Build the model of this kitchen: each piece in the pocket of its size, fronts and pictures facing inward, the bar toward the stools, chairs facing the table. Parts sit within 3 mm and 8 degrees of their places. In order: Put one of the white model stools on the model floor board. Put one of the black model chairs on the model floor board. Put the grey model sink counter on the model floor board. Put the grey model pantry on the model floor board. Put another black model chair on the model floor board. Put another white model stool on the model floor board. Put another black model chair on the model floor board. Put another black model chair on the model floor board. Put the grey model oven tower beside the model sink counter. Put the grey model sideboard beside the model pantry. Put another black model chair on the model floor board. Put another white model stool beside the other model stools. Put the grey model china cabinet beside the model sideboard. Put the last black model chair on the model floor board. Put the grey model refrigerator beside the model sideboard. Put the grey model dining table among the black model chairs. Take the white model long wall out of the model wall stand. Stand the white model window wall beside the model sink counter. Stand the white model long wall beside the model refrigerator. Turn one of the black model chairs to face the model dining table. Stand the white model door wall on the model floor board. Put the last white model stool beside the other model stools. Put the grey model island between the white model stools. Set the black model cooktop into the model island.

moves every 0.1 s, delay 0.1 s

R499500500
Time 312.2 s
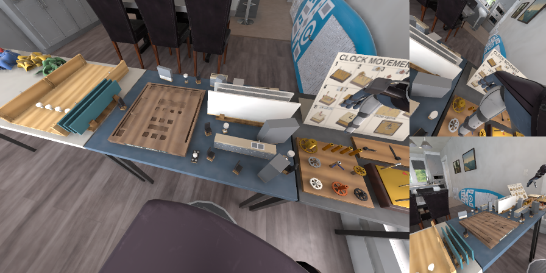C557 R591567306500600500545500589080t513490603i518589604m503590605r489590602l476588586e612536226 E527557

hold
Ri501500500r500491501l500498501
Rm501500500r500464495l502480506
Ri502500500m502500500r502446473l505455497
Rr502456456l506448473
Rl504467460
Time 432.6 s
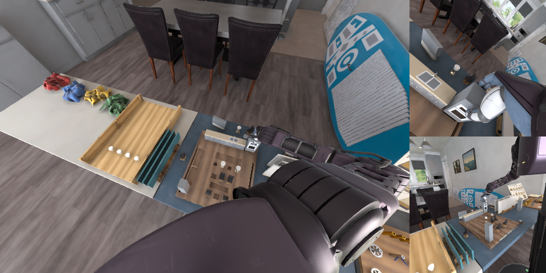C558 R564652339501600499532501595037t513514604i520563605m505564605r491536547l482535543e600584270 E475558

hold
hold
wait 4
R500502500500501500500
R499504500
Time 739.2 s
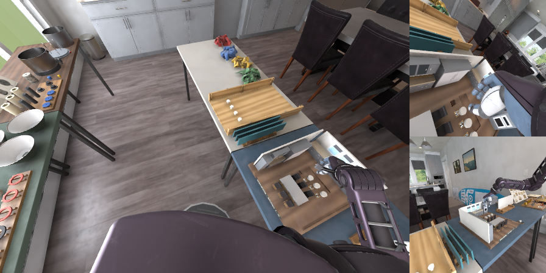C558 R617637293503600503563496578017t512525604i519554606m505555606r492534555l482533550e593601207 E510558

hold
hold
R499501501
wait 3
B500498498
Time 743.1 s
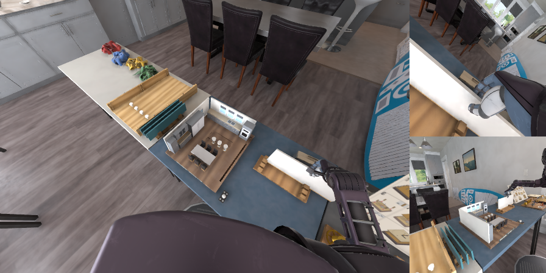C558 R617648294503600503562496578017t512525604i519554606m505555606r492534555l482533550e589605208 E510558

hold
hold
Rt500505500i500494500m500494500
hold
Ri500494499m500494499
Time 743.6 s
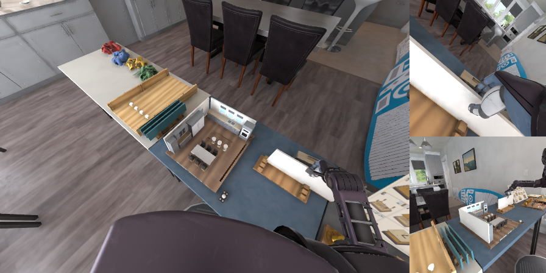C558 R617648294503600504562496578016t512525604i520553606m505554606r492534555l482533550e589605208 E510558

Rt501501500i500498499m500498499
Rt501511497i499493498m500494498r500500499l500500499
Rt503524489i498487495m499488494r500500498l501500498
Rt505534480i497481491m499483490
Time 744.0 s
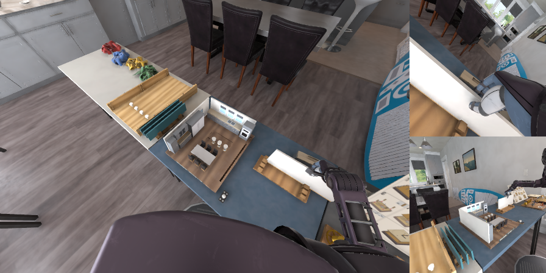C558 R617648294503600504562496578006t513530604i519548605m505548605r492534555l482533550e589605208 E510558

Rt505531482i497484492m499485491r500500498l501500498
Rt504527486i497484493m499486493r500500498l501500498
Rt504525488i499485493m500487493r500500498
Rt503522490i499487495m499489494r500500498l500500498
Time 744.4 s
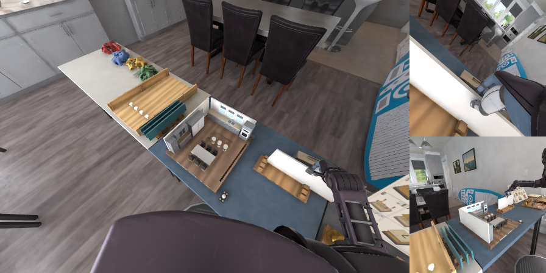C558 R617648294503600504562496578002t512532603i518547605m505547605r492534553l483533547e589605208 E510558

Rt501517493i497490496m496492496r500500498l500500498
Rt500512495i497493497m498494497r500500498
R499499501t500507497i498495498m500497498r500500498l500501498
R499498501t500506498i498496499m500497499r500500498
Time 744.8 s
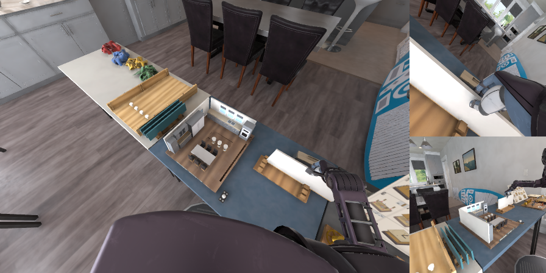C558 R617648294503600504562496578003t513531604i521546605m505547605r492534550l482533545e589605208 E510558

R499496500t500509497i498495498m500496498r500501498
R499492500t501515495i498492497m500494497l500501499
R499490500t502520492i498490496m500492496
R499487501r500501499
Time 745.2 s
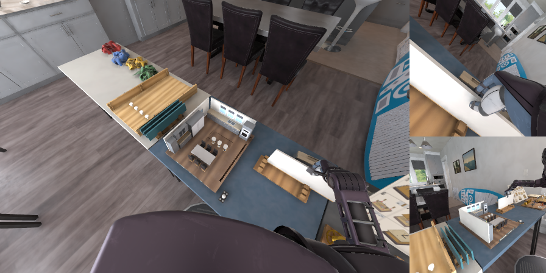C558 R617646294503600504562496578003t512530604i519546605m506547605r492535548l482534543e589605208 E510558

R499485500m499491496l500501500
R499485500t502518493m499492496
R499487500t502517493r499501499
R499489501t502515495i499491497m499493497
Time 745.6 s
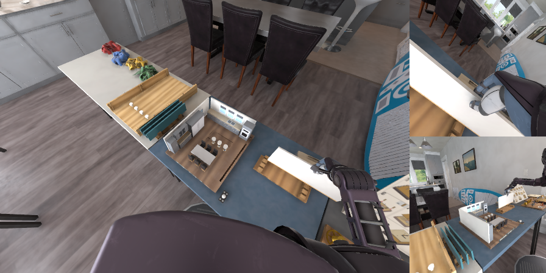C558 R617641294503600504562496578003t513531604i519546605m506547605r492535547l482535543e591603207 E510558

R499492501t501514495i499492497m499494497
R499494500t501512495i499493497
Rt501510497i499495498m499496498
Rt501508497i499496498
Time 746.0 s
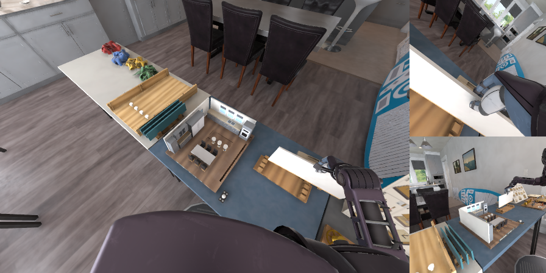C558 R617638294503600504562496578003t512530604i520546605m506547605r491536547l482535543e592602208 E510558

Rt501510497i499495498
Rt501512496m499495498
Rt502514495i499493497m499494497
Rt502515495i498493497
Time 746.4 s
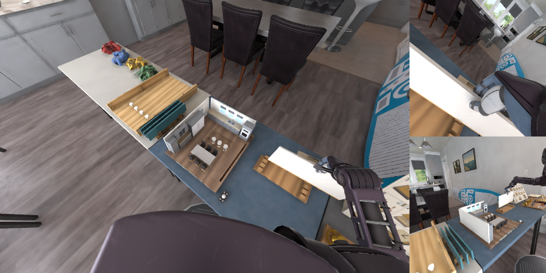C558 R617638294503600504562496578004t512530604i520546605m505547605r491536547l482535543e592602207 E510558

R497499500m500493497
R494499499
R491499498
R489499497500499500500
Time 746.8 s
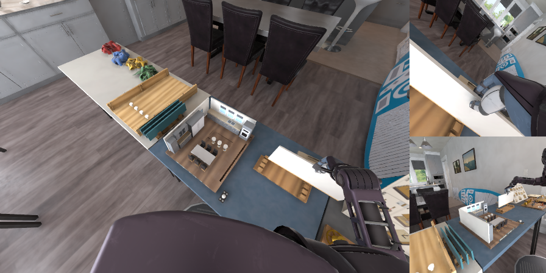C558 R616638294503600504562496578003t513531604i519546605m506547605r491536547l482535543e592602207 E510558

R486499497t502512496m499494497
R485499497500496500500t501511496i499493498
R484499497499492500500i499494498m499495497
R483499498499490500500t501510497
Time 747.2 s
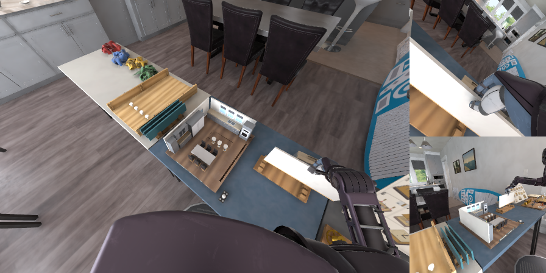C558 R610638292503600504559496581003t513530604i519546605m505547605r491536547l482535543e590603205 E510558

R483499499500489500500t501509497m500496498
R483499499500488500500
R483499500500487499500t501510497
R482500501500488499500
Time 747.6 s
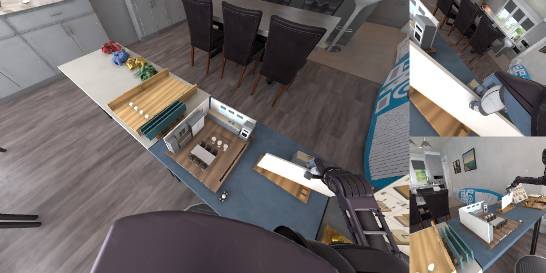C558 R603638292502600503544496590004t512530604i519546605m505547605r491536547l482535543e591600202 E510558

R483499501500488500500
R483499502500488500500
R483499503500488500500
R483499504500488500500t501509497i500495498
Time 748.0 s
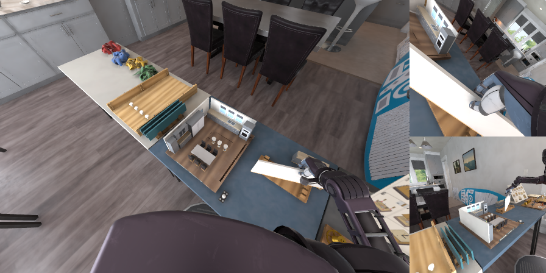C558 R596638292503600504527495596004t512530604i519546605m506547605r491536547l482535543e593598201 E510558

R482499504500488500500t501508497
R483500505500488500500
R483499505500487500500
R483499506500487500500t502512496i498495498m499495497
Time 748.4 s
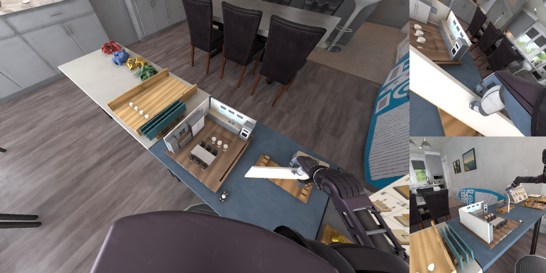C558 R589638294502600504510495599004t512530604i520546605m506547605r491536547l482535543e596595203 E510558

R483500506500488500500t502515495i498493498m499493497
R483500507500488500500t502516494i498493497m499493496
R484499508500488500500t502517493i498491496m500492496
R484499508500488500500t502515495m500493497
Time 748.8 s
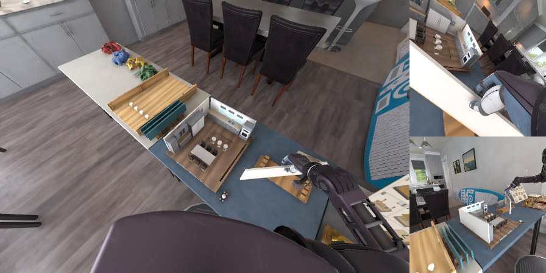C558 R582638297502600505491496600003t512530604i520546605m505546605r491536547l482535543e599593206 E510558

R484500508500488500500i498492497
R483500509500488500500
R484500509500488499500t502513496i499493498m499494497
R484500510500488499500t502511496i499494497m499495497
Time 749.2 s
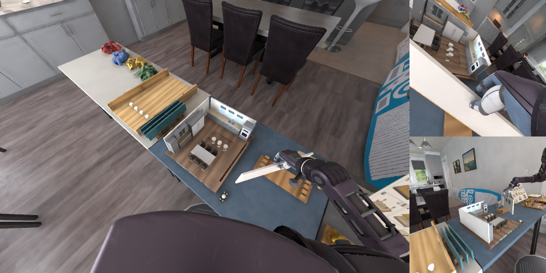C558 R576638300501600505474496596003t513530604i519546605m506547605r491536547l482535543e602592212 E510558

R484499510500488500500t501508498i499495498m499496498
R484499511500488500500t501506498i499496498m500497498
R484500511500488500500m500497499r500500501
R484500511501488500500
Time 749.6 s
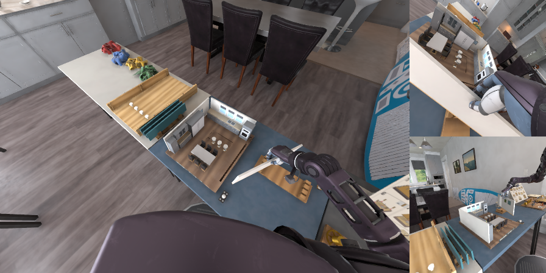C558 R569638305501600505457496590004t513529605i520546605m505547605r491536547l482535543e602593219 E510558

R484500511501488500500t501508498
R484500512500488500500t501510497i499495499m499496498
R484500512500488500500t501511496i499495498m499495497
R484500512500488500500t501510497i499494498r500500499
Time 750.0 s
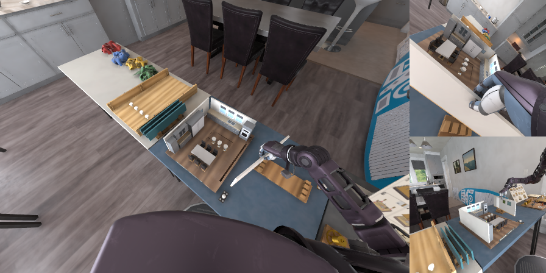C558 R563639310500600505441496581004t513530605i520546605m505547605r491536548l482535543e601596227 E510558

R484501513500488500500t501508497m500496498
R485501513501488500500t501510497
R485501513501488500500t501511497m500496498
R484500514500491500500
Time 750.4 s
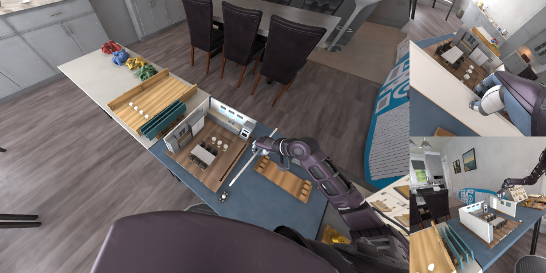C558 R557640315499600506428495569004t513530604i520546605m505546605r491536547l482535543e599598235 E510558

R483501516
R483501516t501509497
R485501513t501507498i499496499m500497499
R488500510t500505498r500500501
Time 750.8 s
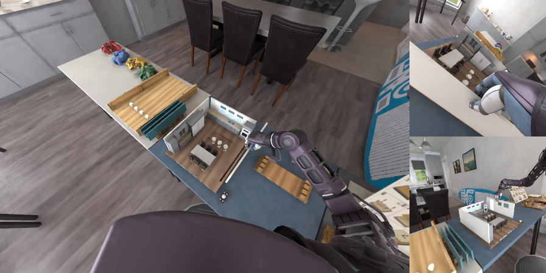C558 R550640321499600505424496565004t513530605i520546605m505547605r491536547l482535543e594602244 E510558

R491500508t500504499i499497499m500498500r500499502l501499501
R493500506t500504499r500499503l501499502
R495500504t501503499i500498499m500499499r500499503l501499503
Ri500499499r500499503l500499503
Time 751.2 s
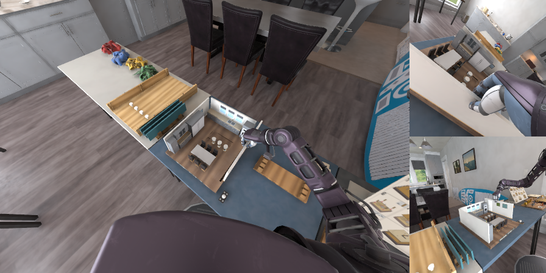C558 R547641325499600505424496565005t512529605i520546605m506547606r491535549l482534545e591604248 E510558

hold
R499499500501499499500t500505498m500498499r500500502
Rt501510497i499496499m499496498r500500501
R499499500500500500500t501514495i498493498m499494497r500501498l500501499
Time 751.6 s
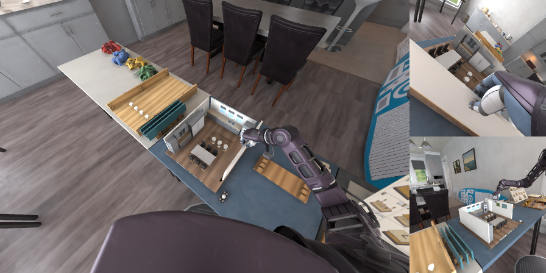C558 R547641325500600506423496564005t513529604i520547605m506547605r491534552l482533547e591604248 E510558

Rt502520492i498490496m499491495l501501498
Ri498490496
R499499500t502518493m500492496r500500498l500501498
R498500501501499500500t502517494
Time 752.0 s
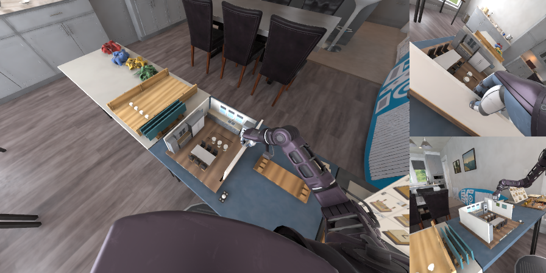C558 R547641325499600506424496564003t513530604i520546605m505546604r492535550l482534545e591604249 E510558

Ri498492497m499492497r500501498l500500498
R499499501501499499500t502515495m499493497r500501498l500500498
R499499501t501512496i498493498m499494498
R499500501501500499500t501509497i498495498m499495498
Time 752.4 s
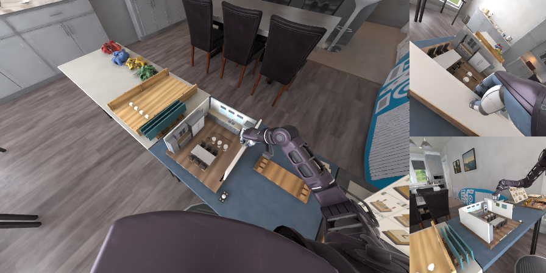C558 R547641326500600507423495563003t513530604i520546605m506547605r492536548l482535543e591604249 E510558

R498500501501500500500t501507498i499496498m499497498
Rt501505499m500497499r500500501l501500501
Rt501504499i500497499m500498499r500499502l501499502
Rl501499503
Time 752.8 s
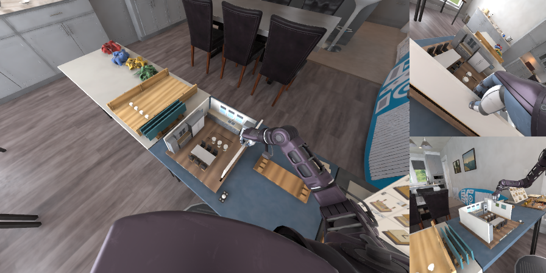C558 R546641326500600508423495563005t513529605i520546605m505546605r492536548l482535543e590604249 E510558

Rm500499499r500499502
Rt500504499i499498499r500500502
Rt500503499r500500502l500500502
hold
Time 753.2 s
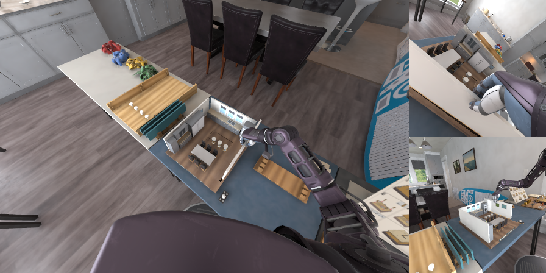C558 R546641326500600508423495563005t513529605i520546605m506547605r492535551l482534546e590604249 E510558

Rt500506498
R499499499t501510497i500496499m500497499
Rt501513496i499495498m499495498r500500498l500500498
Rt501514496i499493498m499494498
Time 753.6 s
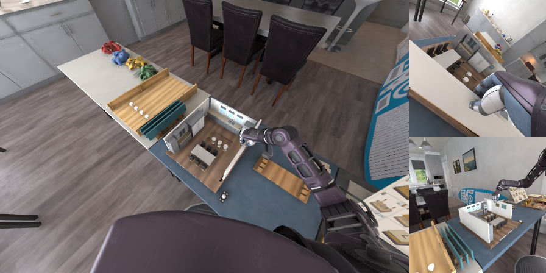C558 R546641326500600508423495563004t513530605i520546605m506547605r492535552l482534547e590604249 E510558

Rt501512496
Rt501510497i499494498m500495498r500500498l500501498
Rt501506498i499496498m500497498
R498500499501500500500t501505499i499497499m500498499r500501499
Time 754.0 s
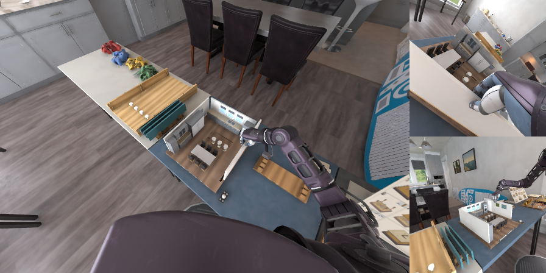C558 R546641326500600508423495563004t513530605i520546605m505547605r492535549l482534544e590604249 E510558

R498501499t501504499i499498499r500500501l501500501
R498502500501501500500t500504499m500499499r500500502l501499502
R498502500501501500500t500503499i500498499r500499503l501499503
R498503499r500499503
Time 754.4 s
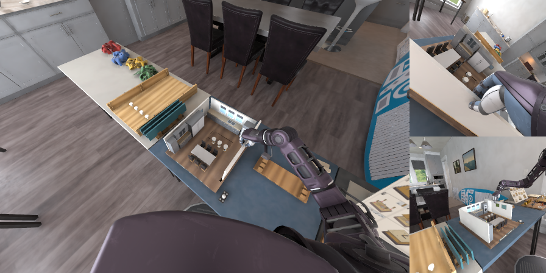C558 R546642326500600509423494564005t513529605i520546605m505547605r492535550l482534545e590605248 E510558

R498503500501500500500i500499500m500499500l500499502
Rt500507498i499498499m500498499
R497500501500501500500t501509497i499496499m500497499r500500499l500500499
R497500501r500501498
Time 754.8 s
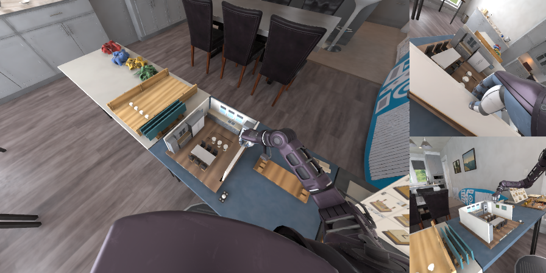C558 R546643326499599510423493564005t512529605i520546605m505547605r492534552l482533547e590605248 E510558

R497500501m500496499
R499500500m499496498r500501498l500501498
R500500498500499500500
R500501496500498500500t501507498
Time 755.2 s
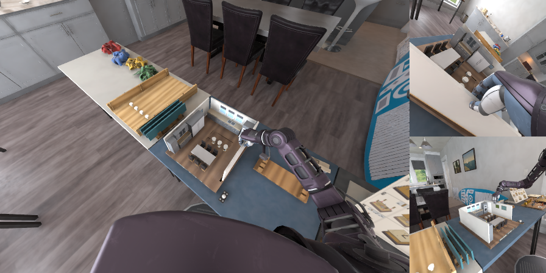C558 R545644327499600510424493564004t512530604i520546606m505547605r492535550l482534545e589605248 E510558

R499501496
R496501496t502509497r499500499
R494502495i499495498l500500499
R493502495500501500500t502510497m500496498r500501498
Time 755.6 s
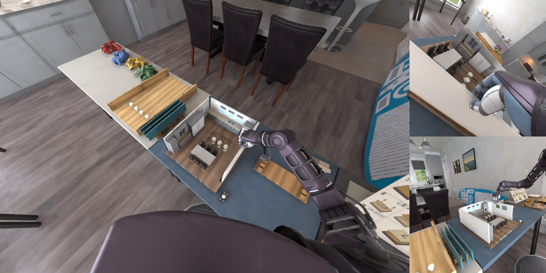C558 R545644325499599510423493563004t512530604i520546606m505547605r492535549l482534544e590605247 E510558

R493501494t502511497m500495498l500501499
Rt502513496i498494498
Rm500494498
Rt502511497
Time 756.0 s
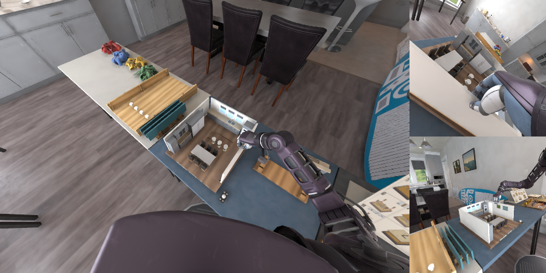C558 R543644324499599510423493564003t512530604i520546606m505547605r492536547l482535543e589606246 E510558

Rt502510497m500495498
R499502500t502507498i499496498m500497498
R502503503498500501500t502505499m500498499r500500501
R504503506t502504499i500498499r500499502l501499501
R504501506t501505498i500497499l501499502
R502497504t501508498i499496499m499497499
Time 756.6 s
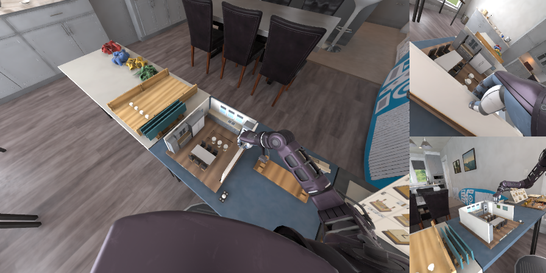C558 R544644325498600509423493564004t513529605i520546605m506547605r492536548l482535543e589606248 E510558

R501494502501500499500
R500493501502500499500t501511497i499494498m500495498r500500499l500500499
R500493501t501509497i499495498r499501498
R501495501t500507498m500497499
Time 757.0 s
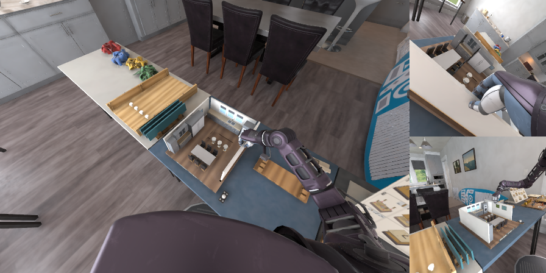C558 R545643326499600510423493564004t513530605i520546606m505547605r492535549l482534545e590605248 E510558

R502496500t500505498i499497499m499498499r499500500
Rt500504499i499498499m499499499r500499502l500500501
R501499499t500504499l500500502
Ri500498499r500499503l500499502
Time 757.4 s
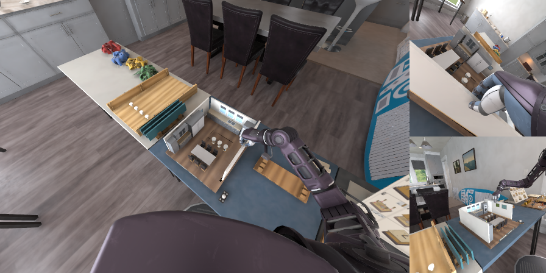C558 R546641326499599510423493564005t513529605i520546605m505547605r491535549l482534544e590604248 E510558

Rt500508498i500497499m500497499
Rt500510497i499496499m500496499r500500499l501500500
Rl501501498
Rt500508497i499495498m500496498
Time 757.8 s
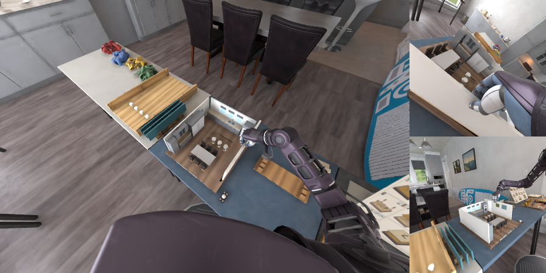C558 R546641326499599510423493564004t513530605i520546605m505547605r491534551l482533546e591604248 E510558

Rt500505499i500496499m500497499r500501499
R499500501t500504499i500497499m500498499l500500501
R499501502501500499500t500504499r500500501
R498502503t500504499i499499499r500499502l500499502
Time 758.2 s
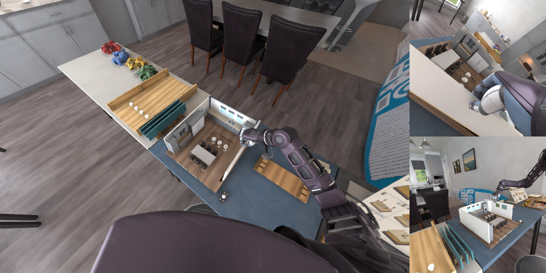C558 R546641326499599510423493564005t512529605i520546606m505547606r491535549l482534544e590604248 E510558

R498502503501501499500t500503499r500499503l500499502
R498502502m500499499
R498503501i500499500r500500502l501500502
R498502501500501500500t501506498i500498499
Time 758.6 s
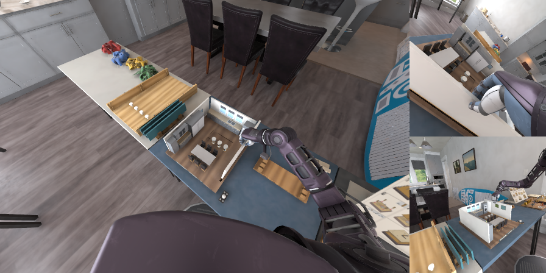C558 R546643328500599511424493564005t512528605i519546605m505547605r492534552l482533547e590605248 E510558

R497501501t501509497i500496499m500497499r500500499l501500500
R497500501500501500500t501510497m500496498r500500498l500500498
R497500501t501512496i499494498m499494497
R499500499t501513496i498493497m499493497r500500498l500500498
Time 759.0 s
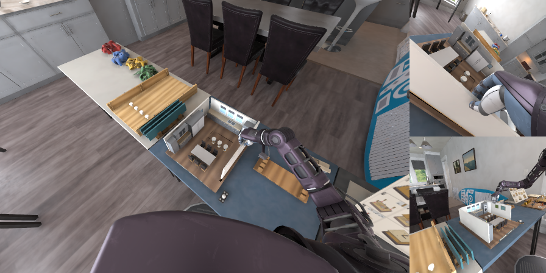C558 R545643328500599511425493565004t513530604i520546605m506547605r492534552l482533547e589606249 E510558

R500500498500499500500t501512497i498494498m499494498r500500498l500501498
R501501496500498500500r500500498
R500501495500498500500t502511497m500495498r500501498l500501498
R496502495t502508497i500496498m500496498
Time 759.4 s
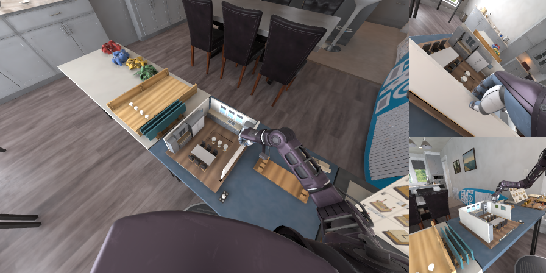C558 R546643328500599511424493564003t512530605i519546605m505547605r492534549l482534545e589605248 E510558

R492502496t502506498i500497499m500497499
R491502495499501500500t501505498m500498499r500500501l500500501
R493502494t501504499i500498499m500499499r500500502l501500502
R495502495l501499503
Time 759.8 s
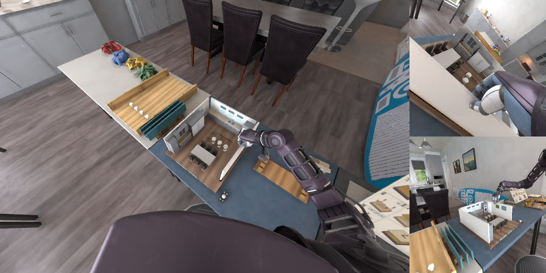C558 R544644326500599511424493564004t512530605i520546605m505547605r492535548l482534544e589606248 E510558

Rm500498499r500499502
Rt502509498i499496499m500496499r500500501
Rt503513496i498494498m499494498r500500499l500501499
R499501500r500500498l500500498
R502502503499500501500t503510497i499495498m499495498r500500498l500500498
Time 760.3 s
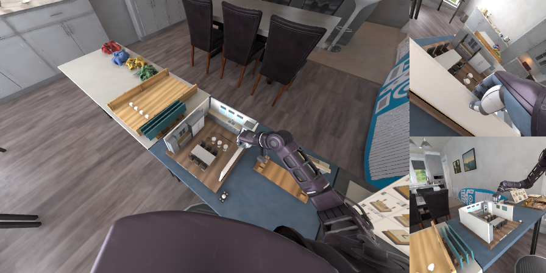C558 R543644325500599511424493565004t512530605i520546605m506547605r492535551l482534546e589606247 E510558

R504503507498500501500t503507498i499496499m500496498r500501498l500501498
R504501507t502506498m500497498l500501499
R503497505501500499500t500505499i499497499m500498499r500500501l500500501
R501495502t499504499
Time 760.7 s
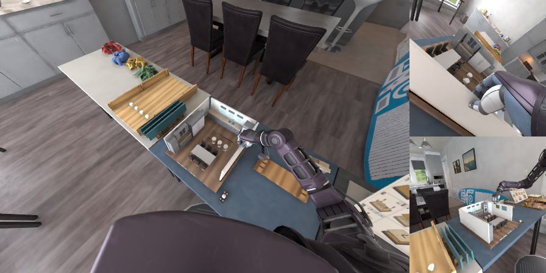C558 R544644327499600509424493565004t514530605i520546606m505547605r492536548l482535544e589606249 E510558

R500493501502500499500r500499502l500499502
R500493501t500504499i500498499m500498499r500500502
R501494501t500503499r500500502l501500502
R501496500m500499499r500500502l501500502
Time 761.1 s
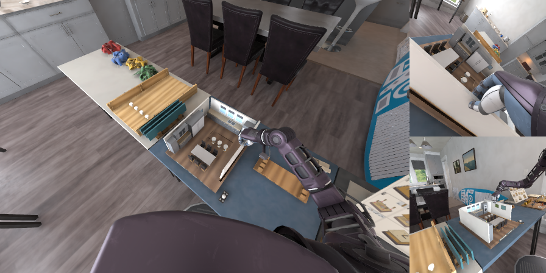C558 R545642328500599511424493564005t513529605i520546605m505547605r492535550l482534546e589605249 E510558

R501497500
R501498499t500506498m500498499
Rt500510497i499496499m500496499r500500499l500500499
Rt500512496i499495498m500495498r500500498l500500498
